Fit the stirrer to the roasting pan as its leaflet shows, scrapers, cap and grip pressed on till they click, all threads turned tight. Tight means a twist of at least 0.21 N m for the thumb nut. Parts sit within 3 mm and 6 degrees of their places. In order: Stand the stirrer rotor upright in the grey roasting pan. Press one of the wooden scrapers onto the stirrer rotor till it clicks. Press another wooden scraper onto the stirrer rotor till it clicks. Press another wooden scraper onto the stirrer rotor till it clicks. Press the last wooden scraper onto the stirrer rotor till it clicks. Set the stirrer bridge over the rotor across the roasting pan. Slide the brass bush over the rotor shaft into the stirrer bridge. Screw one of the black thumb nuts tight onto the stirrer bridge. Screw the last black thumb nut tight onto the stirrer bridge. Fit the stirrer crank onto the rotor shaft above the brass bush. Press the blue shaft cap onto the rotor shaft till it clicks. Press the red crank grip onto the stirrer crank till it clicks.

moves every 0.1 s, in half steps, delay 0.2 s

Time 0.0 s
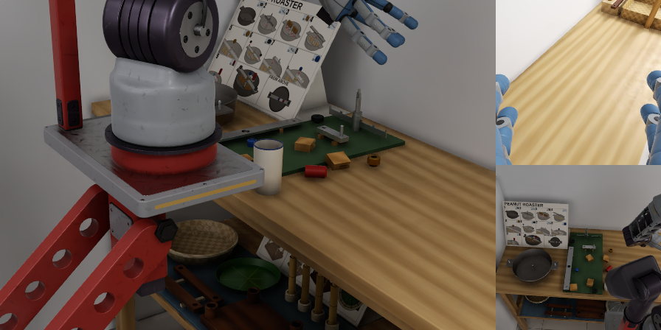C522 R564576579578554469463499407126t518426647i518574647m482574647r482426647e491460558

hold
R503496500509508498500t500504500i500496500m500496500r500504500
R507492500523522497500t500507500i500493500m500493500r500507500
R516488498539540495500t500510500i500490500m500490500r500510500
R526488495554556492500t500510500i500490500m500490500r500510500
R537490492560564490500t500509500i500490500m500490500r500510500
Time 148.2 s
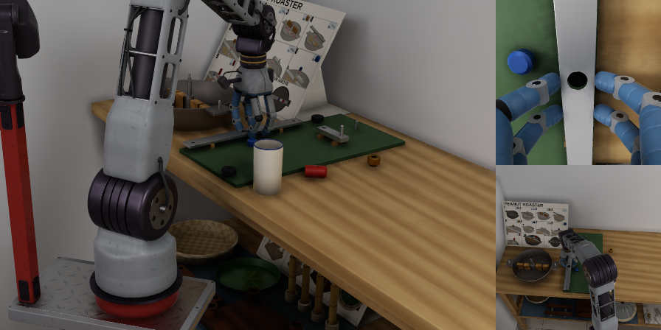C522 R505655680500600499443501582027t518478647i518522647m482522647r482478647e466551604

Rt500530485i500458475m500459476r500541476
R500498500i500458475m500459476r500541476
R500488500i500459476m500460477r500540477
R498472501503506500500m500460477
R490436513503526500500i500459476m500459477r500541477
R478406527500548500500
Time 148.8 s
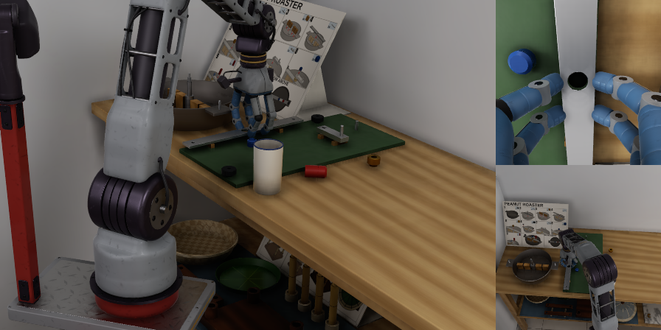C522 R505653680500600500444500583025t518479646i518521646m482521646r482479646e465551603

R464404545498564501500
R452420562500576503500
R444440572501582502500
R441454578501584502500
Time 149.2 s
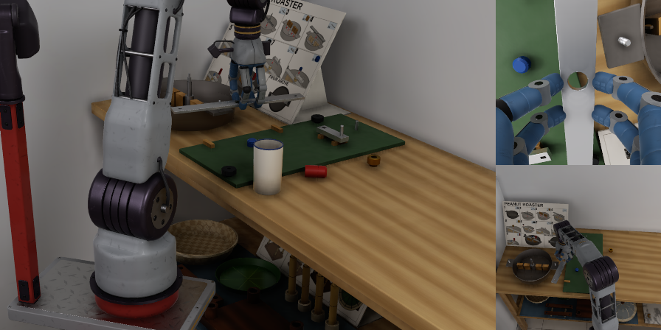C522 R499635688500600500480500598025t518479646i518521646m482521646r482479646e462551603

R439468579502584503500
R441480578502582503500
R448494567501578502500
R456506558501572502500
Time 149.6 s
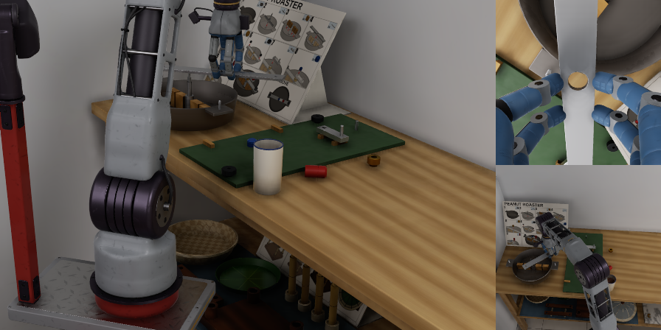C522 R486626704500600500541500591025t518480646i518521646m482521646r482479646e461554615

R470514540503558500500
R484520522503542500500
R493514508501522502500
hold
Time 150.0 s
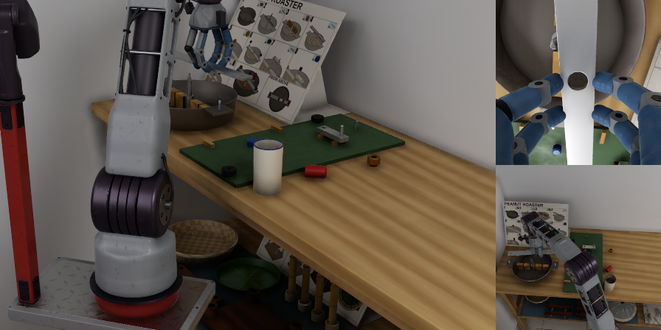C522 R478627715501600500579500561025t518480646i518521646m482521646r482479646e460557622

hold
R500498500
R497498500
R488500497501498502500
R476502495
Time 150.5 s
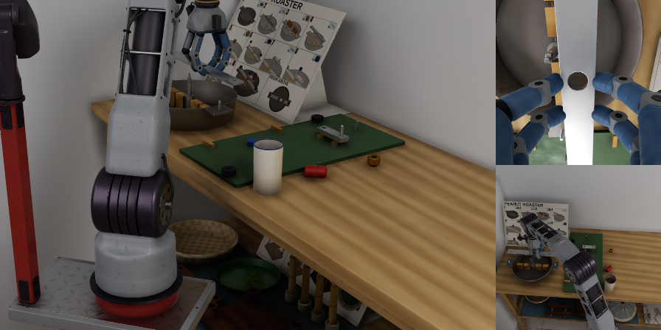C522 R477629716500600500583500556025t518480646i518521646m482521646r482479646e460558623

R469500496
R465500497
R473506498
R483514498
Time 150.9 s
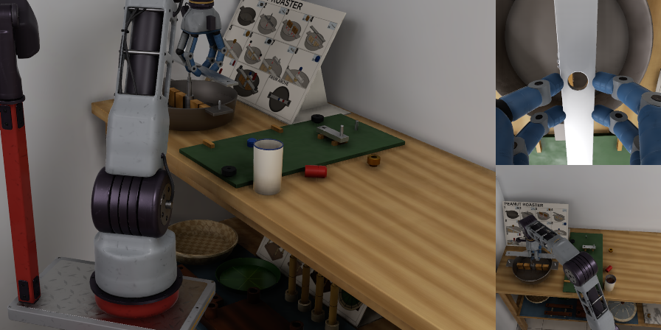C522 R473629715499600500582500557025t518480646i518521646m482521646r482479646e459557621

R492522499
R497528500
R500530500
R500526500
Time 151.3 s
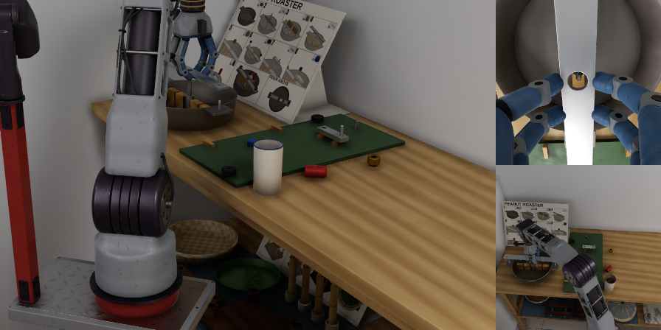C522 R468633715499600500582500557025t518480646i518521646m482521646r482479646e457557621

R500518500
R501510502
hold
hold
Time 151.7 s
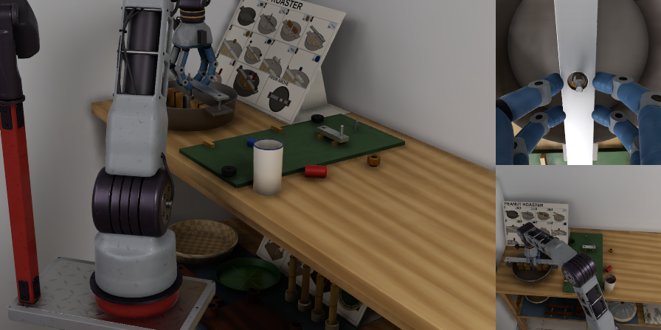C522 R468638715499600500582500557025t518480646i518521646m482521646r482479646e457557622

hold
R500502500
R500506500500498500500
R500508500
R500506500
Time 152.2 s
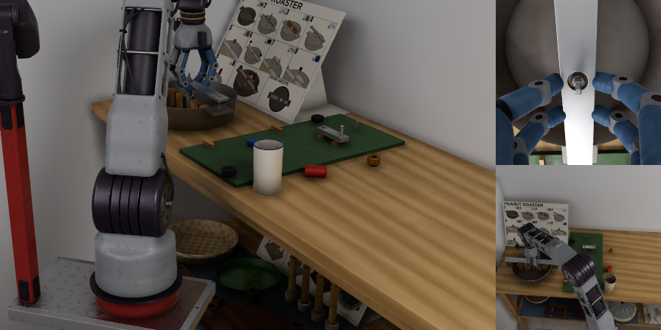C522 R469639715499600501582500557025t518480646i518521646m482521646r482479646e457557622

R500506500
R500506500
hold
hold
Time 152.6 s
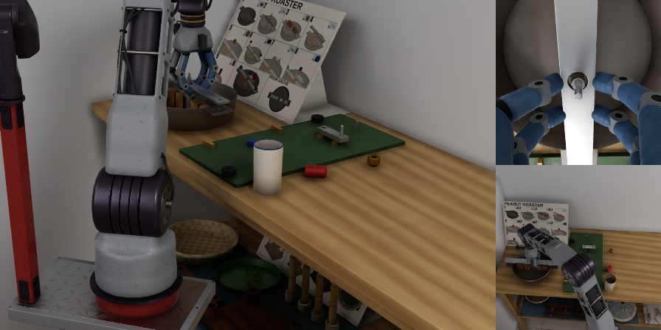C522 R469641715499600500582500557025t518480646i518521646m482520646r482479646e457557622

hold
R498508501t500529485
R498516501
R498516501
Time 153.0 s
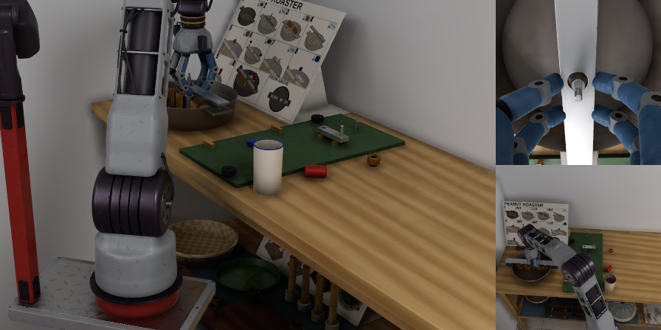C522 R469641715499600500582500557025t518480646i518521646m482521646r482479646e457557623

R500512503i500458475r500541476
R500510503
R498506501
R498502501
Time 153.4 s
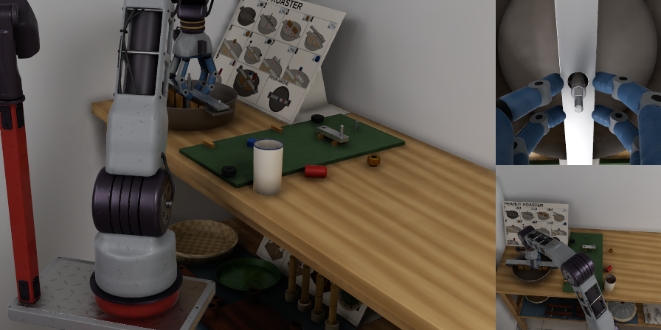C522 R469645715499600500582500557025t518480646i518521646m482520645r482479646e458558624

hold
Rt500530485i500457474m500458476r500542476
hold
R500500500500500500500
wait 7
Rt500529486i500458476m500460478r500540478
Rt500514494i500478491m500479492r500521492
Rt500499500i500499500m500499500r500501500
Ri500501500m500501500r500499500
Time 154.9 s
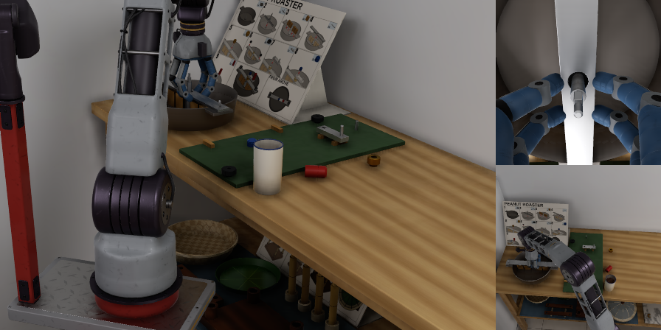C522 R468645715500600500582500557025t518480646i518521646m482521646r482479646e458558624

hold
Rt500500499
Rt500499500i500500499m500501500r500499500
Rt500495500i500505500m500504500r500495500
Rt500493501i500507500m500507500r500493500
hold
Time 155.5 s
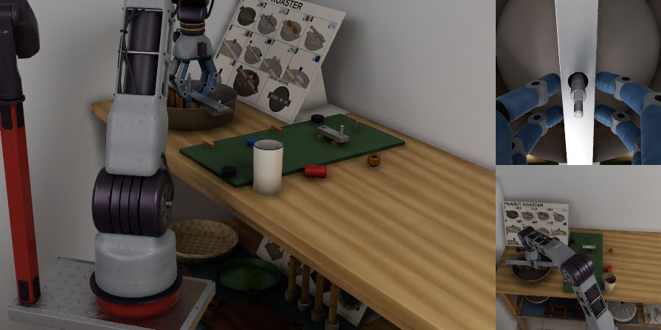C522 R468645715500600500582500557032t518476646i518524646m482524646r482476646e457558624

Ri500503500m500503500r500497500
R500494500
R500484500
R500470500501502502500
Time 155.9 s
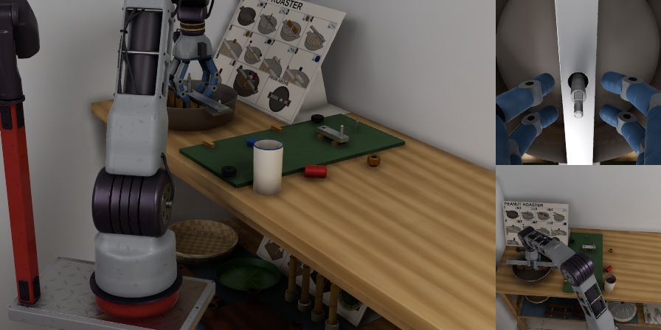C522 R468645715500600500582500557043t518470646i518530646m482530646r482470646e457558624

R499460498501504502500
R519458475506518498500
R548464441515540496500
R571472421519548498500
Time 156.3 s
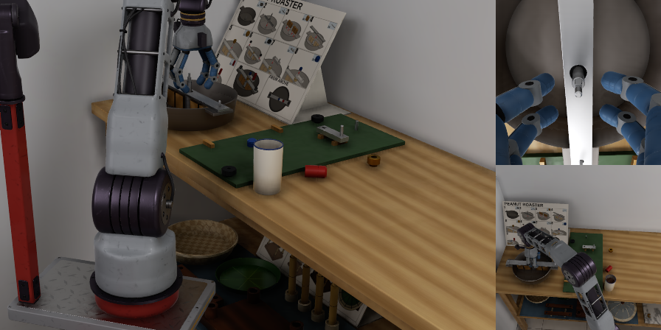C522 R470637713500600502585499552043t518470646i518530646m482530646r482470646e457556619

R582486420516544498500
R588494423515540496500
R589496425515540496500
R589498425513538498500
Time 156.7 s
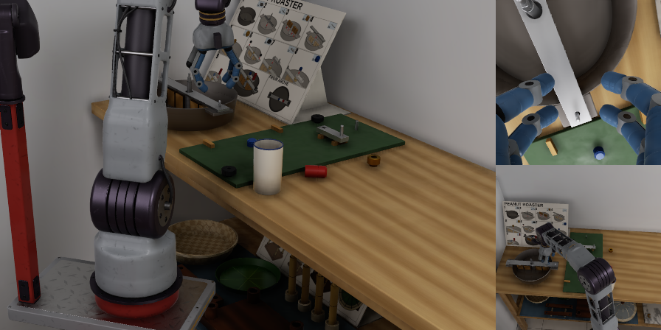C522 R485633699504599513597493524043t518470646i518530646m482530646r482470646e458550603

R590500427512536496500
R591502428512534496500
R592504430512534496500
R594506431510534497500
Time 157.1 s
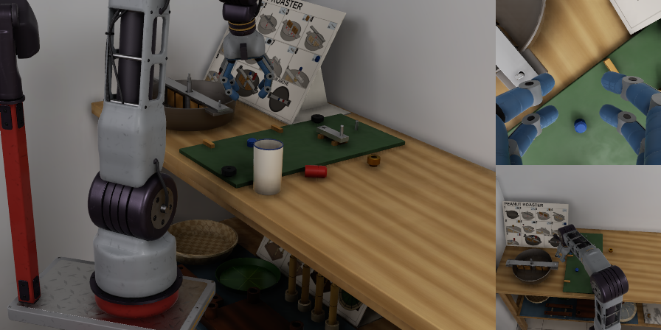C522 R507633681511597523599490491043t518470646i518530646m482530646r482470646e457547586

R594506431510534497500
R595508433512536496500
R596510435512536496500
R597512439512534496500
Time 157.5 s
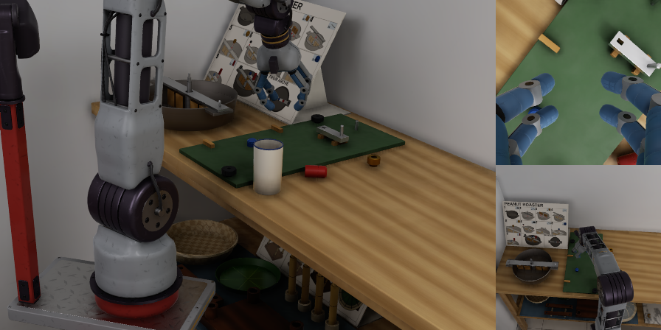C522 R528634666519594528593491465043t518470646i518530646m482530646r482470646e456547581

R598516441512536496500
R600518444512536496500
R601522448512536496500
R597524459512536496500
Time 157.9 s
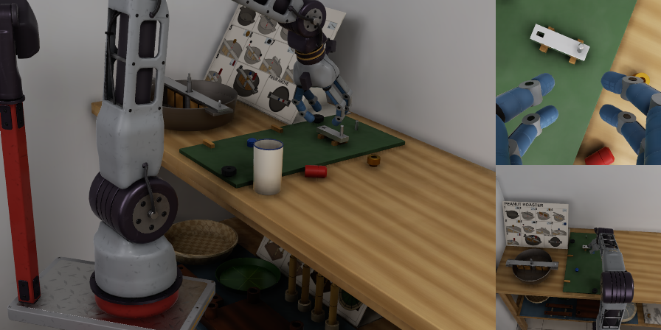C522 R550638653529591530580494440043t518470646i518530646m482530646r482470646e460547582

R588528471512534496500
R572530486510530497500
R553528500508522497500
R530520507505514496500
